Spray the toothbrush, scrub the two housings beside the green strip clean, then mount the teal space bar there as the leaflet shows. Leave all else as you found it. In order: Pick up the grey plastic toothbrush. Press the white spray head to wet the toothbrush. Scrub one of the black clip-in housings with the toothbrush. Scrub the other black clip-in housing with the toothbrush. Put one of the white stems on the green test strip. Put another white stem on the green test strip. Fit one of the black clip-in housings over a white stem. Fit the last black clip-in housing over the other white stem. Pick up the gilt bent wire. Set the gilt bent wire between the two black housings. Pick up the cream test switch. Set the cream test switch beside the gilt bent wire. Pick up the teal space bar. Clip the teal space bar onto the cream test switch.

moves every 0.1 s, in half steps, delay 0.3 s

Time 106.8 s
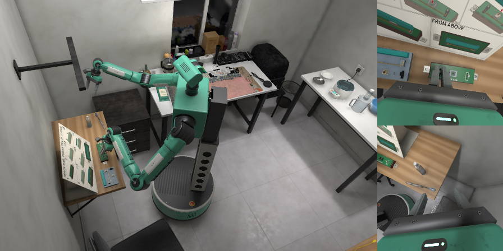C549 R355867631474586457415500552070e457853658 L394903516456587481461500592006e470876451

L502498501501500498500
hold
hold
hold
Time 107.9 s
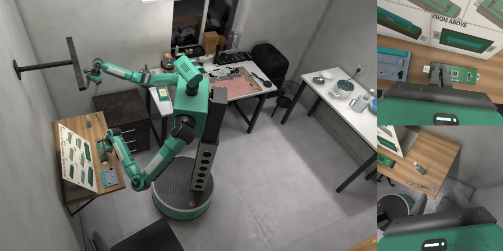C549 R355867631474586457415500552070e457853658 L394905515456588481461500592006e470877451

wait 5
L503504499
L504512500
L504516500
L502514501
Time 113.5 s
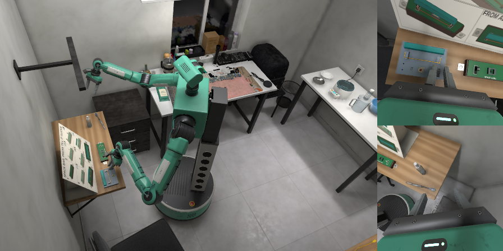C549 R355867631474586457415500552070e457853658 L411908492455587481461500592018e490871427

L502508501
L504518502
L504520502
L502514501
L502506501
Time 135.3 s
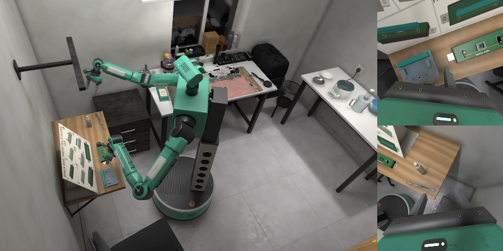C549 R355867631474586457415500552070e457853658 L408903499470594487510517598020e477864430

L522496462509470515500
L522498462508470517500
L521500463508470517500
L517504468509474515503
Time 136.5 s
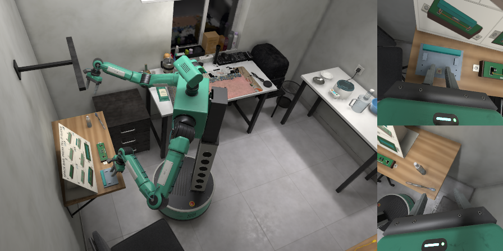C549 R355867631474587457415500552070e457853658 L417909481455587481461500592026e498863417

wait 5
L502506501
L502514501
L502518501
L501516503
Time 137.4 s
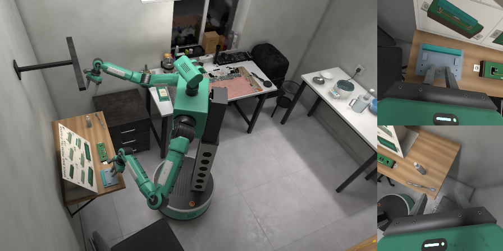C549 R355867631474587457415500552070e457853658 L417909481455587481461500592026e498863417

hold
hold
hold
L503498499500500500474
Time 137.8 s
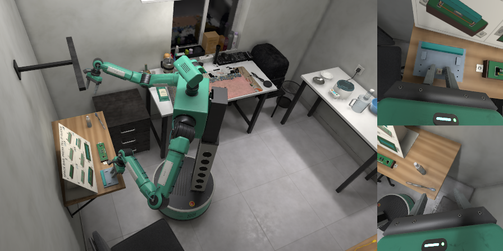C549 R355867631474587457415500552070e457853658 L417913481455587481461500592026e499864418

hold
hold
hold
hold
hold
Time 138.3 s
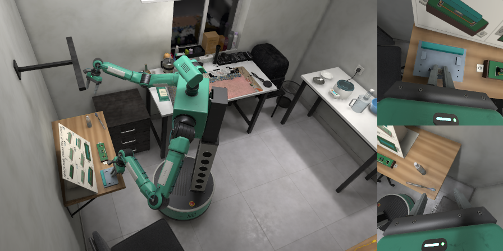C549 R355867631474587457415500552070e457853658 L417913481455587481461500592012e499864418

L502496501
L502488501
L502472501
L499458506
L487460529
L470468552
L455480574
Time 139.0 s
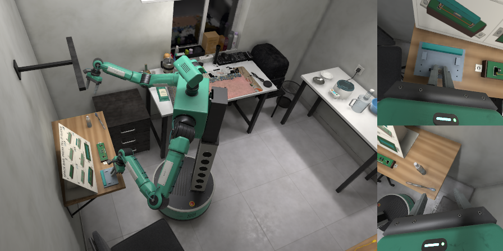C549 R355867631474587457415500552070e457853658 L417910481455587481461500592012e498863417

L450488587e425540583
L449490593e423534588
L450490591e428528591
L450492591e432522592
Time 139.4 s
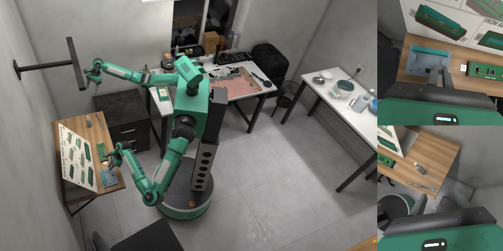C549 R355867631474587457415500552070e457853658 L411904491455587481461500592012e489869426

L448490591e435512591
L450494587
L456498577
L475510546
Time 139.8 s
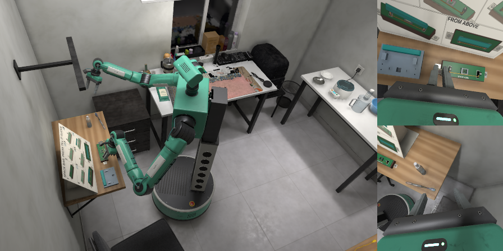C549 R355867631474587457415500552070e457853658 L399902511455587480461500592012e473875445

L493520516502500501500
L502522501
L503514497
L503506499
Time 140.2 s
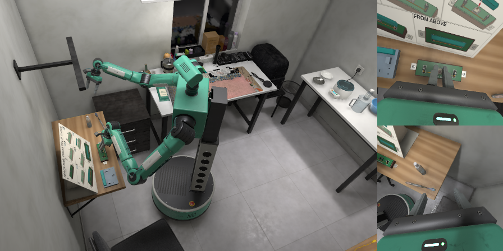C549 R355867631474586457415500552070e457853658 L389902527455587480461501592012e464876461

hold
hold
hold
hold
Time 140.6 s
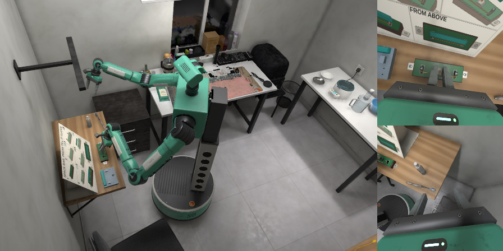C549 R355867631474586457415500552070e457853658 L389906527455587481461500592012e465878461

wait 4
L501506498
L499514497
L501516498
L501514498
hold
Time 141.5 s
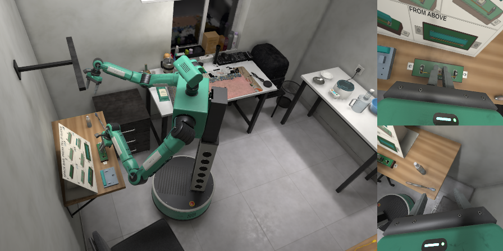C549 R355867631474586457415500552070e457853658 L389907527455587481461500592012e465878461

L501502498
hold
hold
L500510500
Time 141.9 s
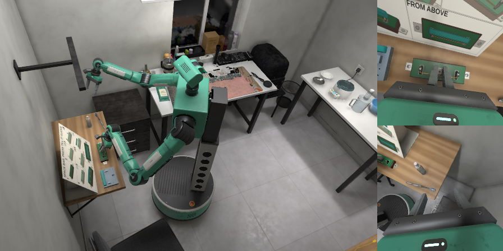C549 R355867631474586457415500552070e457853658 L389909527455587481461500592012e466879461

L501516498
L501518498
hold
L501518498
hold
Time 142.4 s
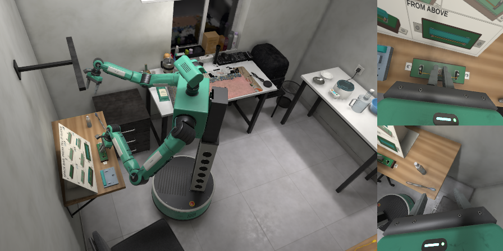C549 R355867631474586457415500552070e457853658 L389909527454587481461499592012e466879461

L501514498
L501506498
L501498498
L501496498
hold
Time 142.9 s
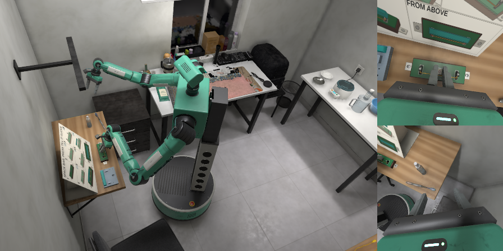C549 R355867631474586457415500552070e457853658 L389910527454587480461500592012e466879462

hold
hold
hold
L501498498e495492498
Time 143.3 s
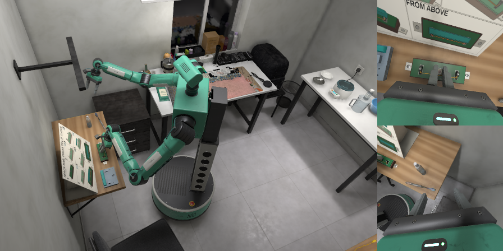C549 R355867631474586457415500552070e457853658 L389910527455587481461500592012e466879461

L501500498500500500513e495494498
hold
hold
hold
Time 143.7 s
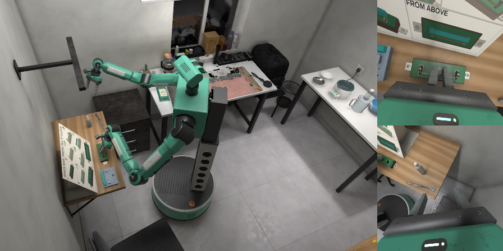C549 R355867631474586457415500552070e457853658 L389910527455587481461500592014e466878461

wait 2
L502488501
L503476499500502500500
L502464495498506499500
L505460485497510497500
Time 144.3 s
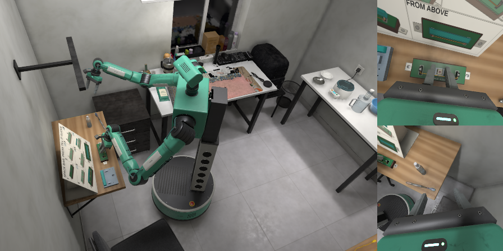C549 R355867631474586457415500552070e457853658 L389910527455587481461500592025e466878461

L509472475495518491500
L510490467491526485500
L510498463490528484500
L511500461491530485503
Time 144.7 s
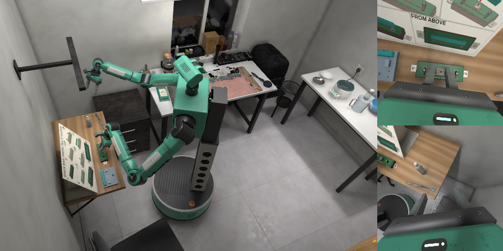C549 R355867631474586457415500552070e457853658 L390902525456588482466502594025e464876459

L513500462491530485500
L513500462493530486500
L513500462493532486500
L513500462493532486500
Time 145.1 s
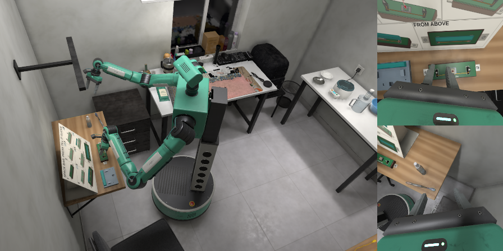C549 R355867631474586457415500552070e457853658 L392902517463592485488512599028e464871451

L513500462493532486500
L513500462496532485500e505470465
L511500461496532485500
L512500459495532487500
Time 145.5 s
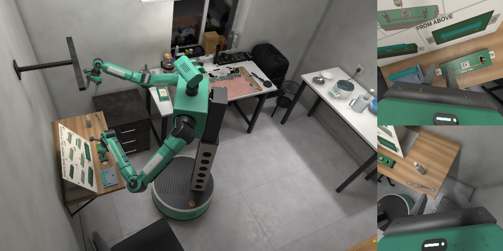C549 R355867631474586457415500552070e457853658 L394903508470595488513517598028e466867442

L513498462497532488500
L513498462497532488503
L513498462497532488500
L512500464499532488500
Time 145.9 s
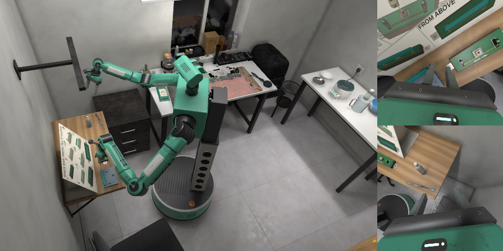C549 R355867631474586457415500552070e457853658 L397903500478597491539517591028e468861434

L512500464499532488500
L513500462499534488500
L511498461500534489500
L511498461500532489500
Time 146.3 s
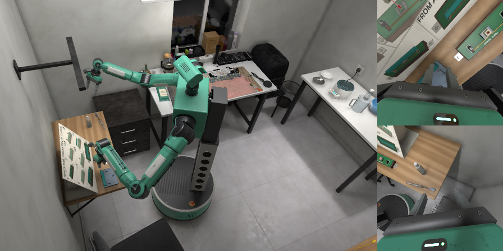C549 R355867631474586457415500552070e457853658 L399904492485599494561514578031e471856428

L513498462502532490500
L513500462502534490500
L511502466502532490500
L511506472502530490500
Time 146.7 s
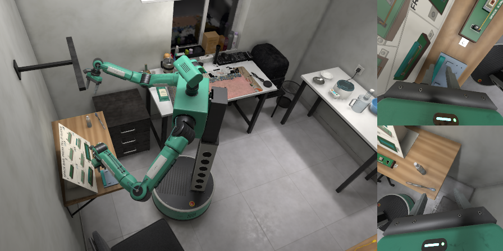C549 R355867631474586457415500552070e457853658 L401904483492600497580508560031e474851422

L508516482501518494500
L504524491
L502524496500500500500
L503516499
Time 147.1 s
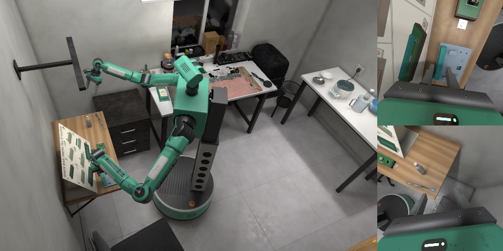C549 R355867631474587457415500552070e457853658 L403905476500600500592500540031e477848418

hold
L502500501
hold
hold
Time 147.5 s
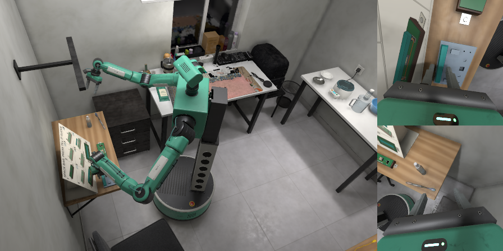C549 R355867631474587457415500552070e457853658 L403910475500600500592500539031e478849418

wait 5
L503506503
L505516504
L505520502
L504516502
hold
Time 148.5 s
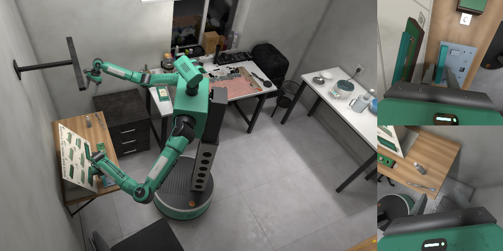C549 R355867631474587457415500552070e457853658 L404911475500600500592500540031e478849419

L502500501
L502498501500500500469
hold
hold
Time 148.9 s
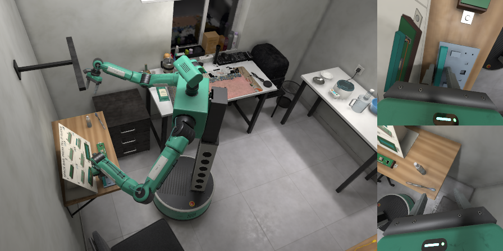C549 R355867631474587457415500552070e457853658 L404914475500600500592500540031e479851419

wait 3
L502494501
L502488501
L502472501
L499458506
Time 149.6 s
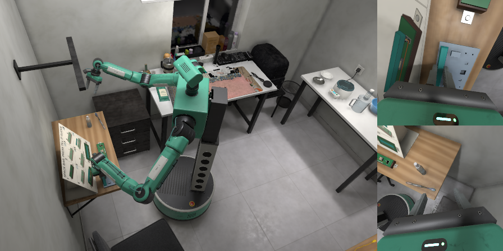C549 R355867631474587457415500552070e457853658 L404914475500600500592500540016e479851419

L495458531
L488468560
L481478586
L477484599e438520564
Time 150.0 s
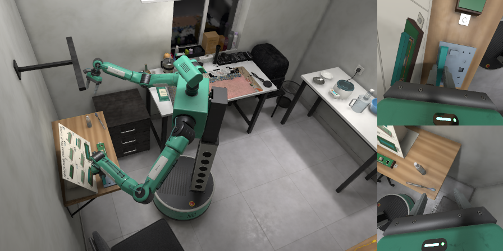C549 R355867631474587457415500552070e457853658 L404909476500600500592500540016e478849419

L477488604e437518570
L477490604
L477490604
L476490601
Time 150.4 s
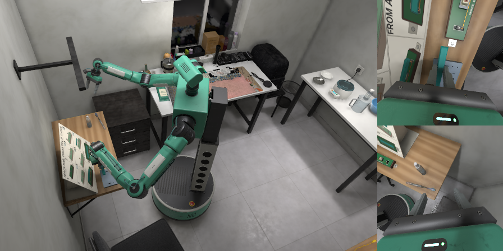C549 R355867631474587457415500552070e457853658 L399904493500600500592500540016e468852429

L479492596500502500500
L480498588
L489510554
L497520521
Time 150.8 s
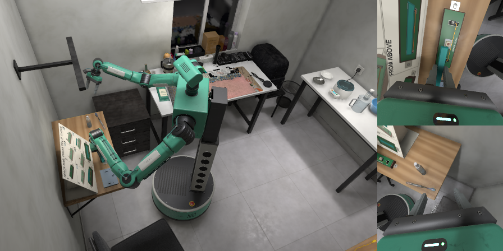C549 R355867631474587457415500552070e457853658 L394902515500600500592500540016e456856445

L502520501
L503514499
L503506499
hold
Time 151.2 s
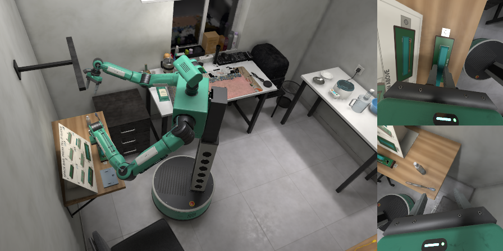C549 R355867631474586457415500552070e457853658 L391904528501600499592500539016e450858456

hold
hold
hold
hold
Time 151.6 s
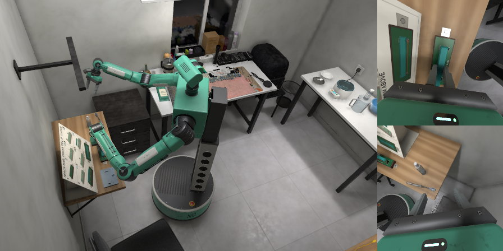C549 R355867631474586457415500552070e457853658 L391907528500600500592500539016e451859456

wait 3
L503504499500498500500
L503512499500496500500
L503516499
L502514501
hold
L503506499
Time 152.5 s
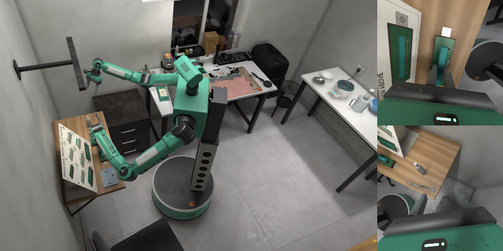C549 R355867631474586457415500552070e457853658 L391908527500600500592500540016e451859456

hold
hold
L503512499
L503520499
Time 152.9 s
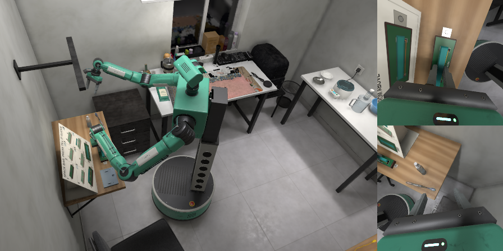C549 R355867631474586457415500552070e457853658 L391909528500600501591500540016e452860456

L503526497
L503532497
hold
L503532499
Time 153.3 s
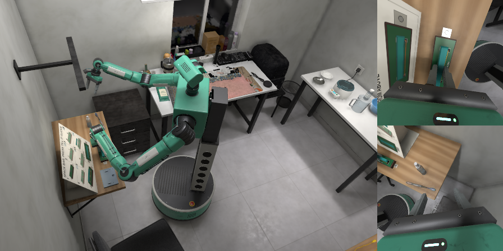C549 R355867631474586457415500552070e457853658 L391909528499600502591500541016e452860456

hold
hold
L503524499
L503514499
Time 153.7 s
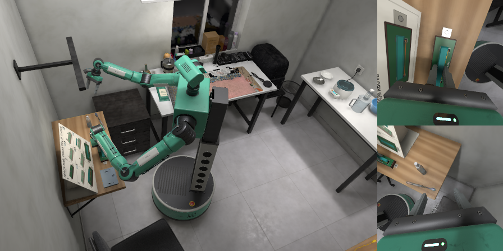C549 R355867631474586457415500552070e457853658 L391910528499600502591500541016e452860456

L503506499
L503498499
L503496499
hold
hold
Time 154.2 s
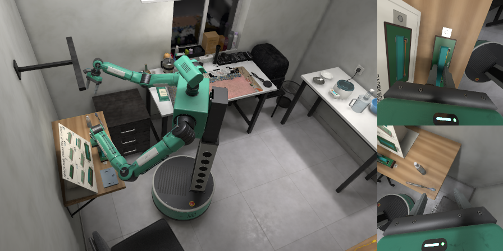C549 R355867631474586457415500552070e457853658 L391909528500600501591499540016e452860456

hold
hold
hold
L501496498
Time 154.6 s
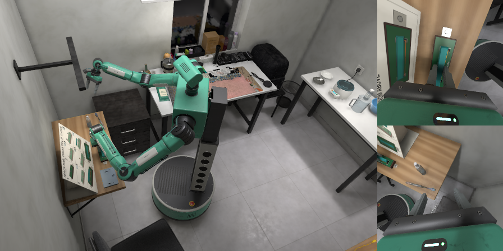C549 R355867631474586457415500552070e457853658 L391909528500600500592500540016e451860457

L501494498
L502498501
L502504501
L503504499
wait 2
